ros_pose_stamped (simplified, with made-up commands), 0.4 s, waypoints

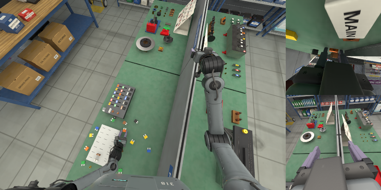R 684 -314 512, 85 -19 -49, -16 -98 9, 94. L 223 172 18, 76 -8 -64, 10 99 0, 37. Base. Camera 216 3 973, 36 2 -93, 6 -100 0
right_pose: {position: {x: 0.6837, y: -0.3141, z: 0.5118}, orientation: {x: 0.862, y: -0.047, z: 0.499, w: 0.081}}
right_gripper: {position: 0.0940}
left_pose: {position: {x: 0.2227, y: 0.1725, z: 0.0184}, orientation: {x: 0.046, y: 0.904, z: -0.022, w: 0.424}}
left_gripper: {position: 0.0368}
base: {forward: 0.0000, left: 0.0000, turn_left: 0.000}

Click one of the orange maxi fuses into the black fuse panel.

right_pose: {position: {x: 0.6838, y: -0.3146, z: 0.5121}, orientation: {x: 0.862, y: -0.046, z: 0.499, w: 0.082}}
left_pose: {position: {x: 0.2228, y: 0.1725, z: 0.0155}, orientation: {x: 0.046, y: 0.906, z: -0.022, w: 0.420}}
left_gripper: {position: 0.0000}
